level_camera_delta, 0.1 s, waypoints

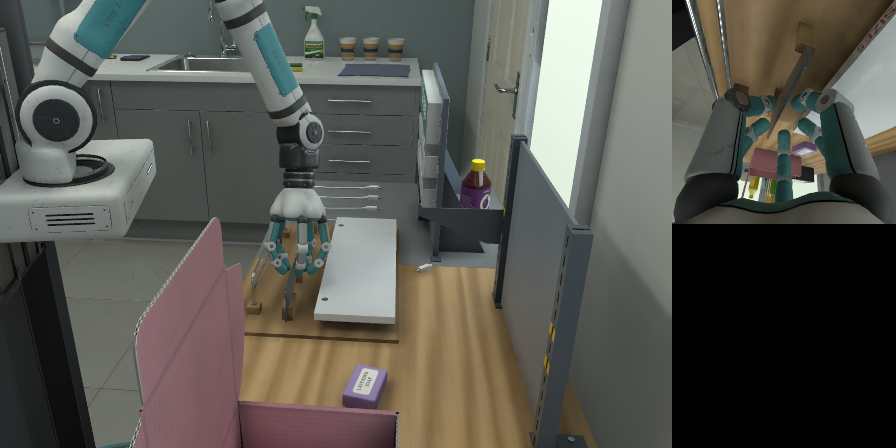R -75 544 1043, -3 94 -34, 75 -20 -62, 38, tips 0 -27 146, 26 -8 146, 16 22 147, -16 22 147, -26 -9 147. Base. Camera 628, 0 40 92, 100 0 0

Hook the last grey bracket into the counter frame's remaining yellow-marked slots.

R500507497500499500501t500500500i500500500m501499500r500500500l499500500 B500500500
